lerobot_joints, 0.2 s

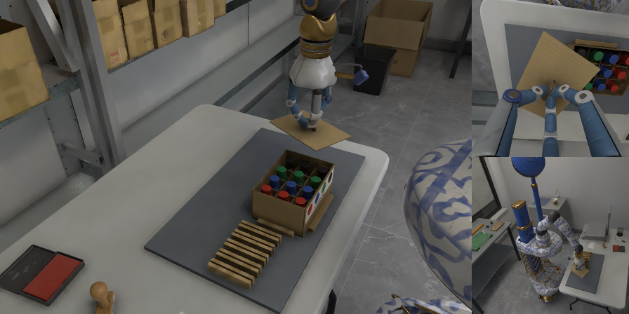R joints 17 38 12 112 -13 31 -75, 483 -54 706, 0 1 -100, 20 98 1, 1, tips 0 -12 145, 6 4 144, -6 4 145. Torso joints 412. Base. Camera 90 579 1147, 56 -59 -59, -73 -68 -3
{"j1.pos": 17.2, "j2.pos": 37.8, "j3.pos": 11.8, "j4.pos": 112.4, "j5.pos": -12.7, "j6.pos": 31.3, "j7.pos": -75.1, "grip.pos": 1, "thumb_x.pos": 0.0, "thumb_y.pos": -11.7, "thumb_z.pos": 145.2, "index_x.pos": 6.2, "index_y.pos": 4.2, "index_z.pos": 143.8, "middle_x.pos": -5.5, "middle_y.pos": 3.9, "middle_z.pos": 144.5, "t1.pos": 411.5, "forward.pos": 0.0, "left.pos": 0.0, "turn_left.pos": 0.0}

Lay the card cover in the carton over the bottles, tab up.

{"j1.pos": 14.1, "j2.pos": 36.3, "j3.pos": 10.0, "j4.pos": 114.0, "j5.pos": -9.6, "j6.pos": 30.9, "j7.pos": -66.8, "grip.pos": 0, "thumb_x.pos": 0.0, "thumb_y.pos": -2.1, "thumb_z.pos": 140.4, "index_x.pos": -3.9, "index_y.pos": -2.4, "index_z.pos": 137.1, "middle_x.pos": 5.3, "middle_y.pos": -3.7, "middle_z.pos": 137.4, "t1.pos": 411.5, "forward.pos": -0.1, "left.pos": 0.0, "turn_left.pos": 0.0}
